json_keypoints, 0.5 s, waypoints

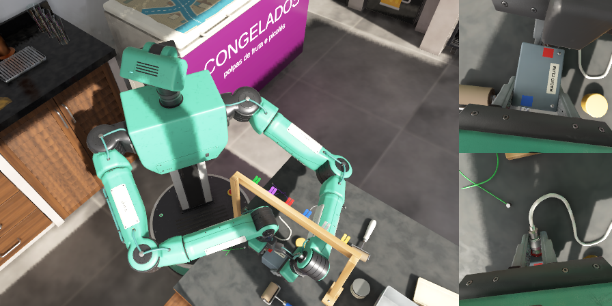R 492 160 831, 1 0 -100, -51 86 0, 17. L 563 195 826, -43 -26 -86, -51 86 0, 60. Base. Camera 939 -43 2047, -58 15 -80, 32 94 -6
{"right": {"points": [490.6, 159.5, 951.4, 501.2, 144.0, 831.4, 482.1, 175.8, 831.3]}, "left": {"points": [615.0, 226.0, 929.4, 542.7, 229.0, 825.6, 583.7, 160.5, 825.8]}, "base": [0.0, 0.0, 0.000]}

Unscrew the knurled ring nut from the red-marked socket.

{"right": {"points": [524.4, 105.8, 931.4, 502.6, 142.2, 816.1, 479.8, 179.8, 844.1]}, "left": {"points": [614.9, 226.3, 928.9, 546.2, 224.7, 824.6, 582.3, 165.0, 825.0]}}
